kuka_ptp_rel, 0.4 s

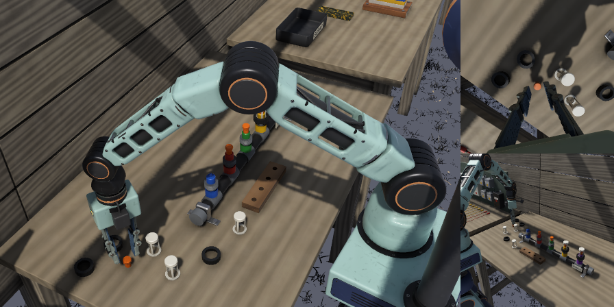R joints -29 50 -4 82 4 48 52, 550 259 56, 0 0 -100, -48 -88 0, 35. Torso joints 416. Base. Camera -74 765 1004, 41 -63 -65, -84 -54 -1

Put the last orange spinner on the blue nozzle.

PTP_REL {A1 0.02, A2 0.47, A3 0.03, A4 0.03, A5 0.04, A6 -0.50, A7 -0.03}
